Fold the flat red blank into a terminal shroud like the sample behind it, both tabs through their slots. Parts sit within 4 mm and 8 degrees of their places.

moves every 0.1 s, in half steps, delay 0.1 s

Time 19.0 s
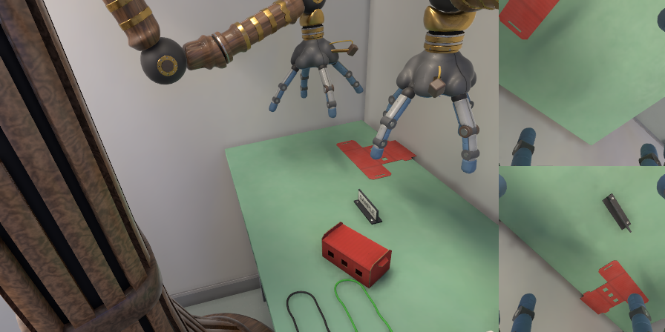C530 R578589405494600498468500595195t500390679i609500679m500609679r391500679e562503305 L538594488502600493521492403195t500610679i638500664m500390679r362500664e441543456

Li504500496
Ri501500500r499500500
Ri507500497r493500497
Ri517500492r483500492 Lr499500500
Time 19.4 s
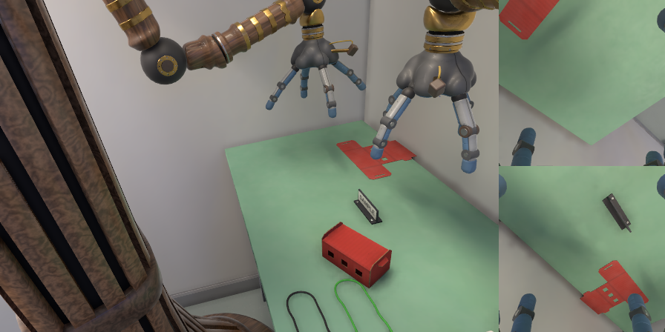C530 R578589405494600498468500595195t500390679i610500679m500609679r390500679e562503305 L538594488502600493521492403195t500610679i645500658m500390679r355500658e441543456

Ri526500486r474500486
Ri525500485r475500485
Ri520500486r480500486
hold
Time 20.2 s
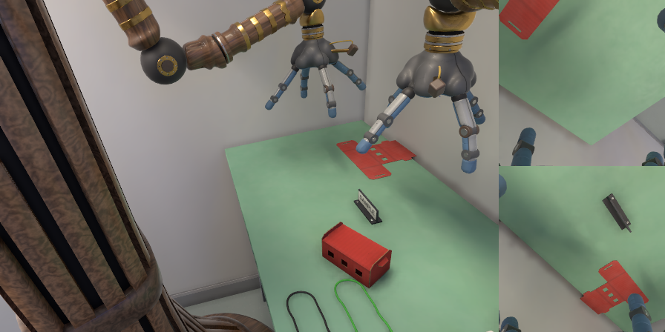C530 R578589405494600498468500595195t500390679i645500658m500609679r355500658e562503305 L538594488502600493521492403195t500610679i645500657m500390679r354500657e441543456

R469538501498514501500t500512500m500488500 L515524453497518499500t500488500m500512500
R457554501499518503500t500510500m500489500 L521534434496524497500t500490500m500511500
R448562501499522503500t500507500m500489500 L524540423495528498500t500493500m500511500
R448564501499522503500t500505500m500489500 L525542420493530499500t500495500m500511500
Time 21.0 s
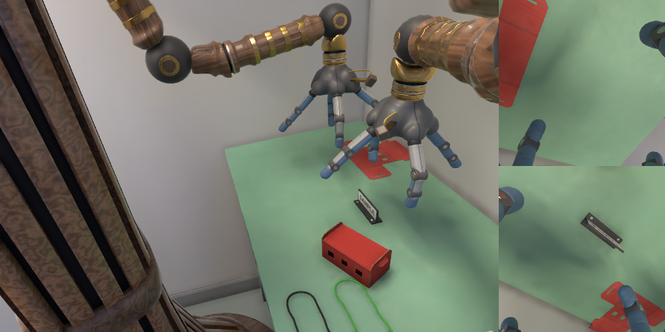C530 R563609405491600499491500600157t500409679i646500658m500585679r354500658e550516306 L547607464498599486490486401157t500591679i645500657m500414679r354500657e445542453

R493504499t500508500m500489500 L499502494t500492500m500511500
Rt500508500m500489500 L496498500499500498500t500492500m500512500
Rt500508500m500488500 Lt500492500m500512500
Rt500508500m500488500 Lt500492500m500512500
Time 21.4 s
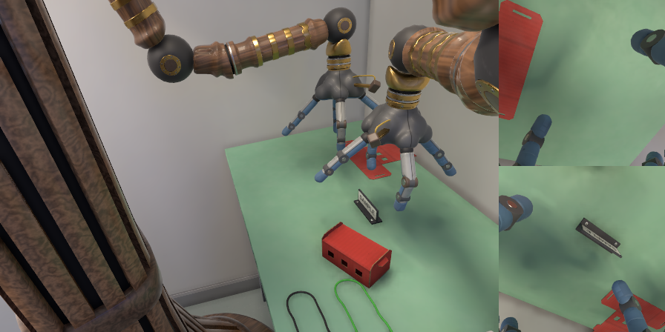C530 R561612406489599500495500600131t500420679i646500658m500571679r354500658e548518306 L548609459497599485484485402131t500580679i645500657m500429679r354500657e446542453

Rt500508500m500488500 Lt500492500m500512500 B500501505
Rt500509500m500487500 Lt500491500m500512500 B499503518
Rt500511500m500487500 Lt500489500m500513500 B498505534
Rt500512500m500487496 Lt500488500m500513497 B496507549
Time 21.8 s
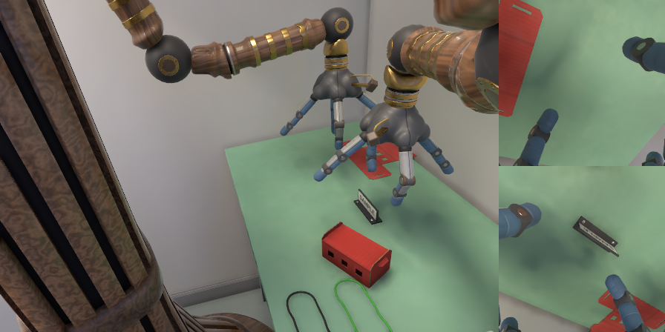C530 R560612409489599500493499600106t500431679i646500658m500556679r354500658e549518309 L546609462498599486486486402106t500570679i645500657m500444679r354500657e444542454

Rt500512499m500487490 Lt500488500m500513492 B496509560
Rt500513499m500489488 Lt500487499m500511488 B495511566
Rt500513500m500489488 Lt500487499m500511487 B495511566
Rt500511496m500488492 Lt500487494m500511491 B495510561
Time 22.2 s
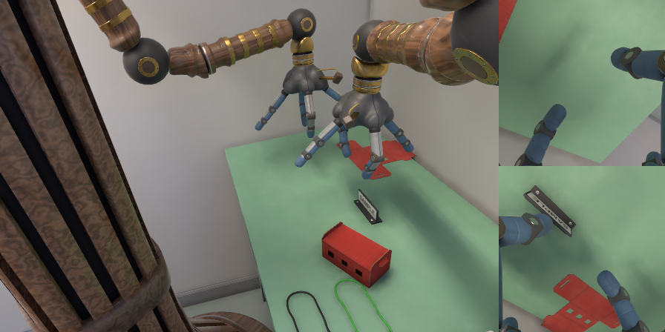C530 R549612433489599498476500597073t500446679i646500658m500539670r354500658e556518333 L526609483500599485503485401074t500554679i645500657m500461671r354500657e428542457

Rt500511491m500489496 Lt500488491m500511496 B497508553
Rt500511487m500493499 Lt500490488m500510499 B498505540
Rt500512489m500495500 Lt500489490m500506500 B498503524
Rt500511493m500496500 L502500499t500490493m500504499
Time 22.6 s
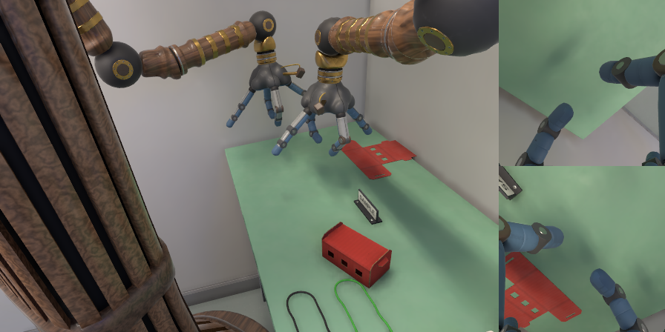C530 R535612453490599496461500592045t500462670i646500658m500527663r354500658e558518356 L505609499503599485519485403045t500538670i645500657m500473663r354500657e412542458

Lt500492497
Rt500505499 Lt500495499m500502500
Rt500504500m500499500 Lt500496500
Rt500504500 Lt500496500
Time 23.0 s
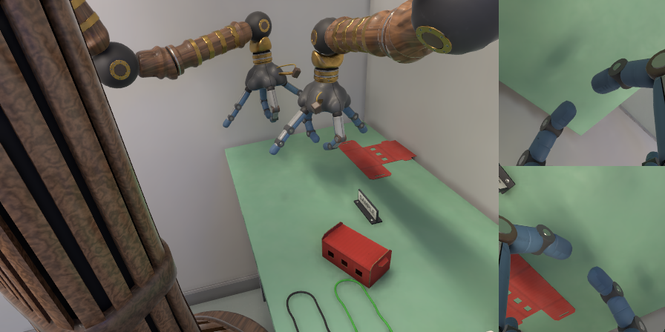C530 R535612455490599496459500591031t500473663i646500658m500523663r354500658e558518358 L503609500503599486521485403030t500527663i645500657m500477663r354500657e411542457

Rt500502499m500499499 Lt500498499m500501499
Rt500503498i498500502m500495497r502500502 Lt500498500m500500499
Rt500502500i501500500m500499500r499500500 Lm500499500
Rm500501501 Lm500500501
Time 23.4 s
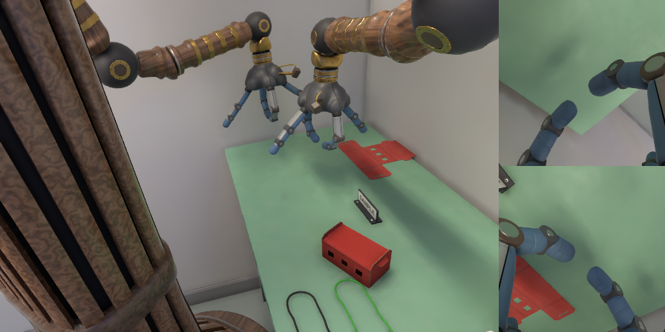C530 R534612455490599496459500591025t500477662i645500658m500521662r355500658e558518358 L503609501503599486521485403026t500524663i645500657m500478662r354500657e411542457

hold
R500502500497498504500
R507508505493492516500 L497502499
R515514510487486526500 L498504501
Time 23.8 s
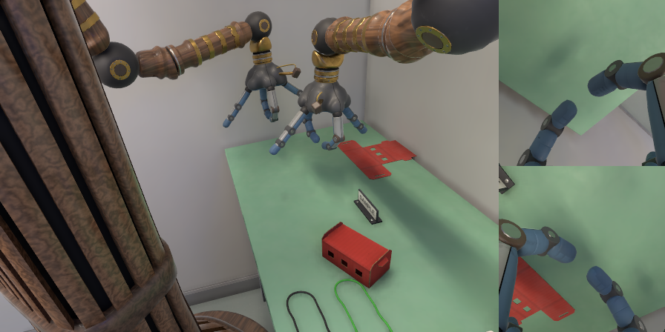C530 R535613455489599495459500591024t500478663i645500658m500522663r355500658e559518358 L503609500503599486521485403025t500523663i645500657m500478663r354500657e411542457

R518516513484484529500 L498504501
R518518513484484529500 L498504501
R518518513483484528500 L498504501
R516520512482486526500 L497504499
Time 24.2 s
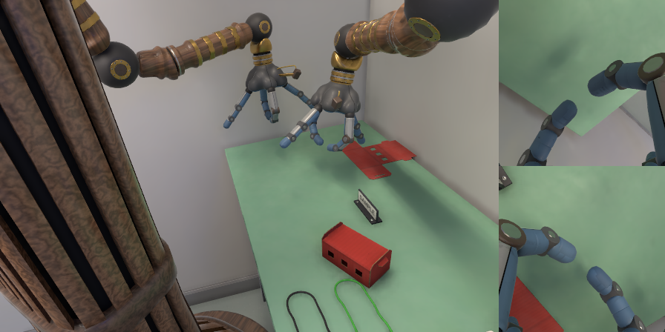C530 R538616457470594482449500586024t500478663i645500658m500522663r355500658e561516371 L504610501503599486521485403025t500523663i645500657m500478663r354500657e411541458

R512524509485488522500 L497506499
R508526507490490515500 L497508499
R504526503495494507500 L498506501
R499526498 L499504498
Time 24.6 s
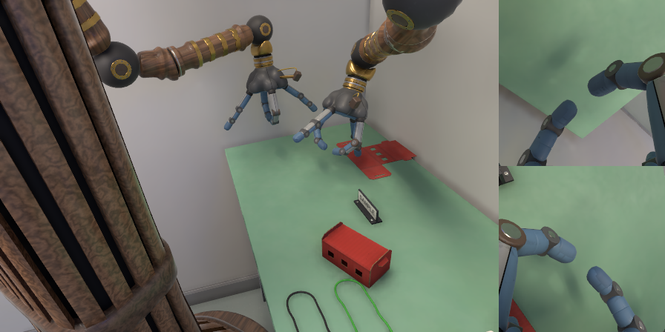C530 R541621459457585469441500581024t500478663i645500658m500522663r355500658e559515388 L504612501503599486521485403025t500523663i645500657m500478663r354500657e411541458

R498524496 L499504498
R496518497
R496512497
hold
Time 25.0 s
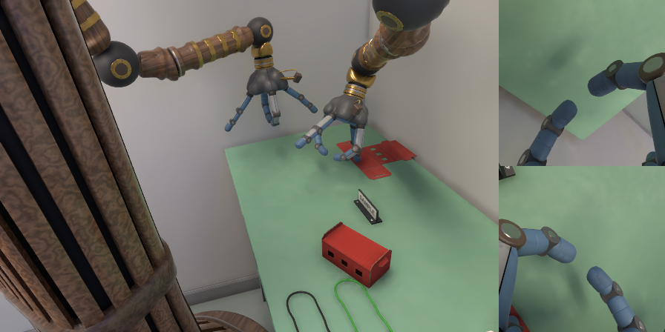C530 R541626459457585468440500580024t500478663i645500659m500522663r356500659e557516390 L504613501503599486521485403025t500523663i645500657m500478663r354500657e411541458

L499502503
Rr497500497
R489504497
R467504493r496501496
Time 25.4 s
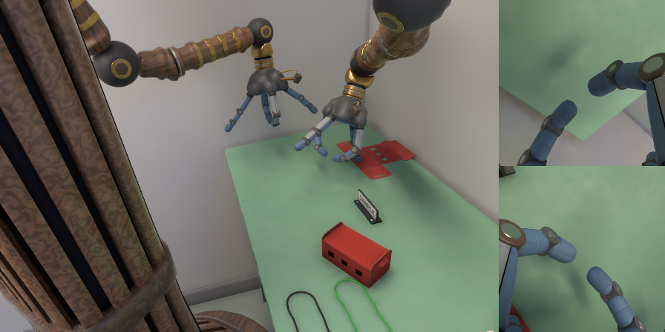C530 R541626459458586469440500580024t500478663i645500659m500522663r357500660e557517389 L504613501503599486521485403025t500523663i645500657m500478663r354500657e412541458

R444504490r496501496e487510505
R423502485r496502495e484514500
R412502482r498502498e479518495 L495500498
R406502483r498502498e475522496 L496508497
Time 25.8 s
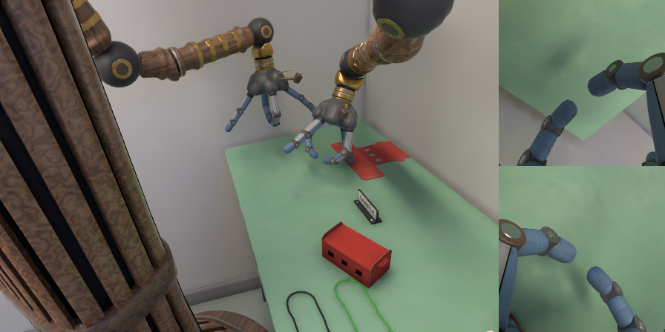C530 R534627458459586469440500580024t500478663i645500659m500522663r352499656e556519386 L504613501503599486521485403025t500523663i645500657m500478663r354500657e412541458

R405502481r499502498e473522497 L497518499
R405504481e473522497 L497530499
R410506481497500504500e475520496 L499540498
R413510479498500501500r501501500 L499548498
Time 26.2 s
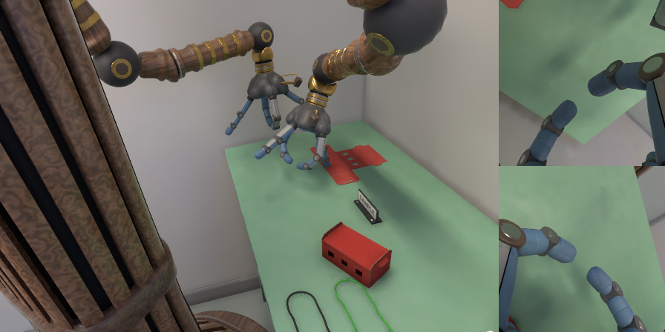C530 R513627455458586469440500580024t500478663i645500659m500522663r349500653e551524382 L504617501503599485521485403025t500523663i645500657m500478663r354500657e412541458

R414520477503498496500r501501500 L499552498
R412536473509498488500r501501500 L496554497
R408546471514500483500r501501499 L496552497
R413554470514498481500r501501500 L497548499
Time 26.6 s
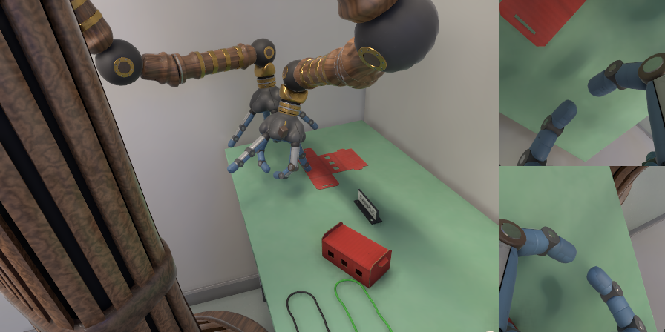C530 R496631451466591475441500580024t500478663i645500659m500522663r348500651e546528376 L504629500503599485521485403025t500523663i645500657m500478663r354500657e413540459

R422554474514498481500r502501501 L497542499
R434546479510498485500r503501502 L497532499
R452534483505498493500r504501503 L497522499
R471520489501498502500r505501504
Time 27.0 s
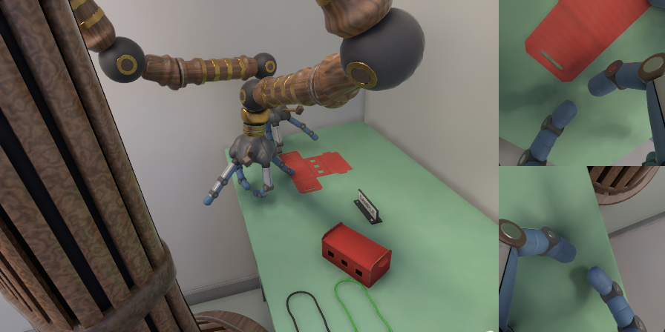C530 R482641447485598489441500581024t500478663i645500659m500522663r345500648e540532372 L504639500503599485521485403025t500523663i645500657m500478663r354500657e415540460

Rr506501505
Rr506501505
Rr507501506
Rr507500506
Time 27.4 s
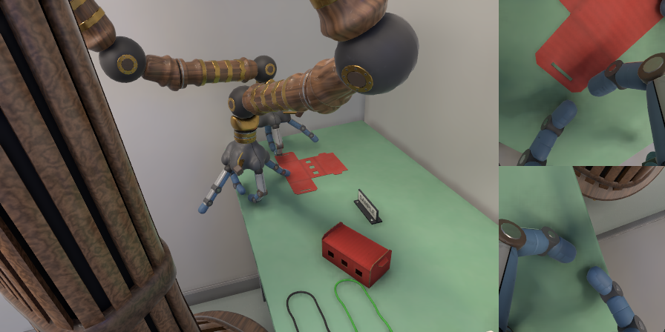C530 R479643446488599492440500580024t500478663i645500659m500522663r345500648e539533371 L504640500503599486521485403025t500523663i645500657m500478663r354500657e416539460

Rr508500507 L500500500500502500500
Rr508500507 L508508502500504500500
Rr508500507 L516518505500506500500
Rr509501508 L512520500
Rr509501508 L506514494
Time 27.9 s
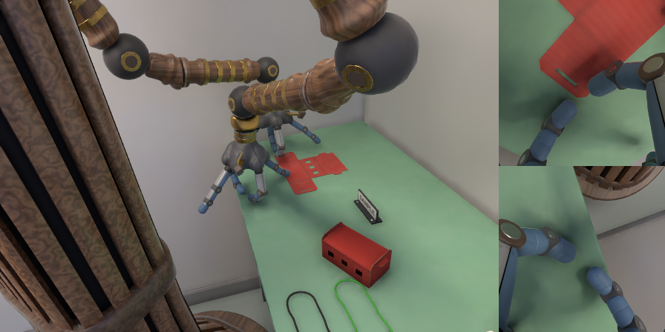C530 R479643446489599492440500580024t500478663i645500659m500522663r345500648e539533371 L506642501502599485518485403025t500523663i645500657m500478663r354500657e419538462

Rr509501508 L500506488
Rr509501508 L498504483m500498501
L498502483
Rr509501508 L498502483
